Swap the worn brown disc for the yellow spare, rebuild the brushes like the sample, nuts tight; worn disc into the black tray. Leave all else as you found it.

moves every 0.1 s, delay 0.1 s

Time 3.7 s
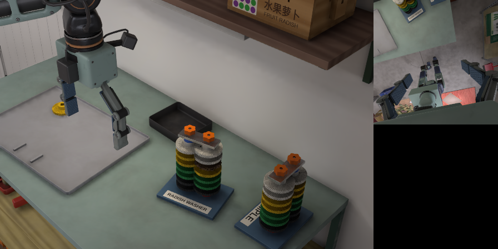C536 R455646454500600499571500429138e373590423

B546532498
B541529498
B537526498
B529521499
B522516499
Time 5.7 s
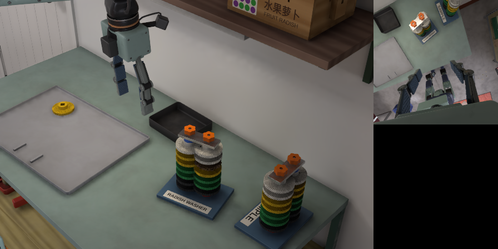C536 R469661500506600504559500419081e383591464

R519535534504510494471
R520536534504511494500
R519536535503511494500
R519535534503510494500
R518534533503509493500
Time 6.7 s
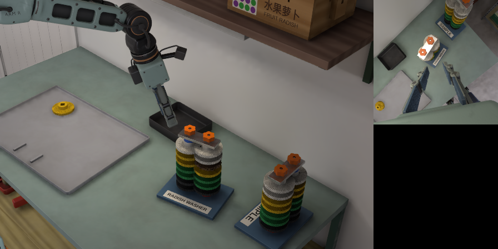C536 R485692530526596508531500405045e395599482

R501502500
hold
R500500501
hold
hold
hold
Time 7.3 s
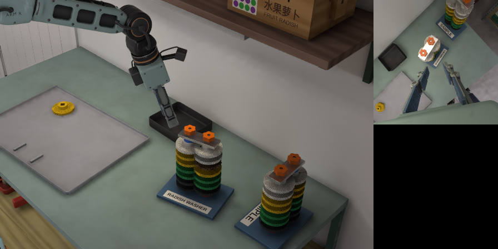C536 R486693531526596509531500405045e396599482

R507503502500501500500
R514507504
R525513508
R533516511
R538518512
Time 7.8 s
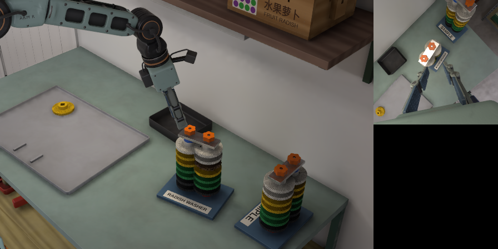C536 R494696533526596508530500405045e401602486

R538518513
R532515510
R523511507
R513506505
R507503503
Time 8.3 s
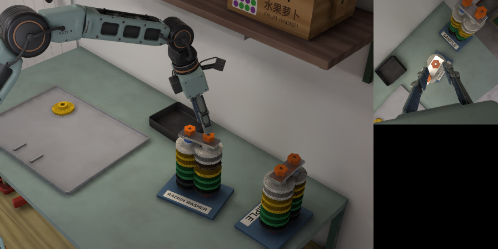C536 R510704538525596508530500405045e416615494

R503501501
R502501500
hold
hold
hold
R502505500500497499500
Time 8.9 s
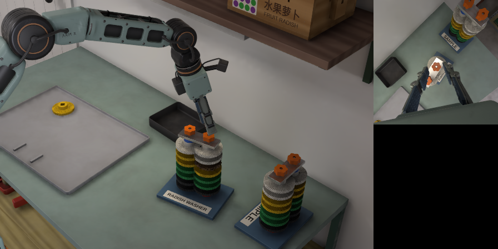C536 R512705539526596508530500405045e418617494

R503512500500494498500
R504518500500492498500
R503519500501492498500
R502516500501493498500
R501510499500495499500
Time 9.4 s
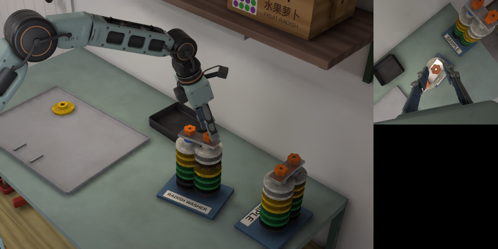C536 R513711539527595512540500408045e419618493

R500505500
R500503500500499500500
R500502500
hold
R500500500500500500460
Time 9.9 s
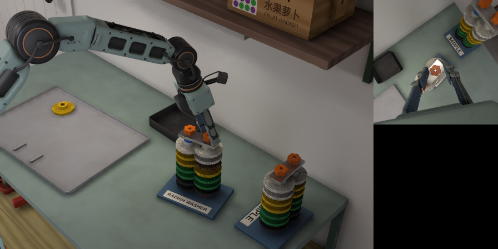C536 R513715539528595513545500411045e420618493

R500500500500500500460
R500500500500500500460
R501500498500500500466
hold
hold
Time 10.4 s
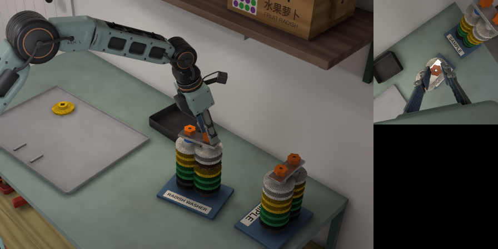C536 R513715539528595514545500411033e420618493

hold
hold
R501501499500497500500
R501503499500493500500
R501503499500488500500
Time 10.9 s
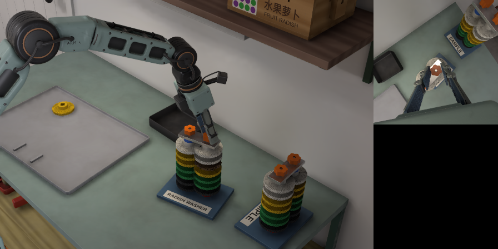C536 R513715539527595514546500411032e420618493

R501503498500485500500
R501503498500487500500
R501503498500490500500
R501503498500494500500
R501504498500497500500
